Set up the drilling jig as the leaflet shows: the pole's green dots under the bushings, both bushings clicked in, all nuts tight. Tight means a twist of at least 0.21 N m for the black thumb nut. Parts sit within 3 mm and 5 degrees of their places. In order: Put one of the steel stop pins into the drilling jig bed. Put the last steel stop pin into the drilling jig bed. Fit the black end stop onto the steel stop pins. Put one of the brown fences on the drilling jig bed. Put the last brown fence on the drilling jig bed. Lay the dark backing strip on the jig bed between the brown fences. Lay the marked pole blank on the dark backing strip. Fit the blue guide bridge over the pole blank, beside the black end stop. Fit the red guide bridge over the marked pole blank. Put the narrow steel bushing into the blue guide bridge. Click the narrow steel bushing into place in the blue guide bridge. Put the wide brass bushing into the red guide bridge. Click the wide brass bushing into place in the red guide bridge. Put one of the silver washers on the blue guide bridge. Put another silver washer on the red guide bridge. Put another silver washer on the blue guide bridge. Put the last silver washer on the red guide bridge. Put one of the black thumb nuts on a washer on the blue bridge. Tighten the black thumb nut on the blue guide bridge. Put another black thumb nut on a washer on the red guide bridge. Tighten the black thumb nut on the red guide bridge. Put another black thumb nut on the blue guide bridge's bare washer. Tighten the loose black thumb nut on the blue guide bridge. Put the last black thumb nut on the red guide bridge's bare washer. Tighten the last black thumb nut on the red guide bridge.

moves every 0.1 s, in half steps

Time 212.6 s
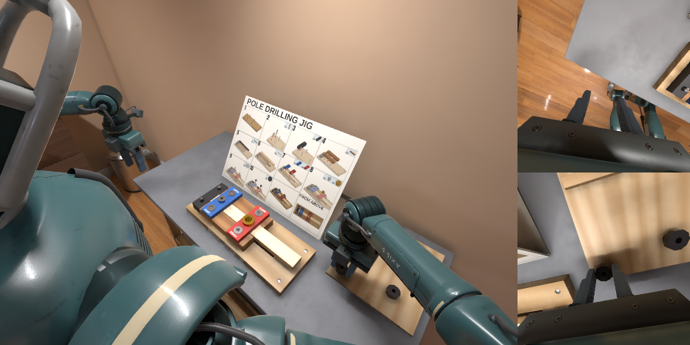C542 R549651325500600500571500429029e557576253 L403622397500600500588500452047e330566378

hold
hold
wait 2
R491478507500496500500
R477460519500490500500
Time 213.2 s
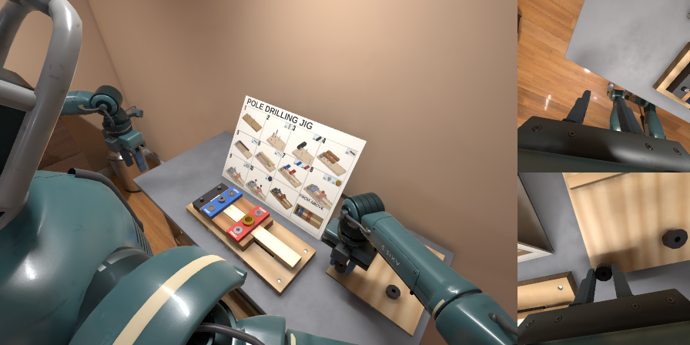C542 R548647326500600500572500431029e557576253 L403622397500600500588500452047e330566378

R452458539500480500500
R429466556498470500500
R421470565498466500500
R419470565500466500500
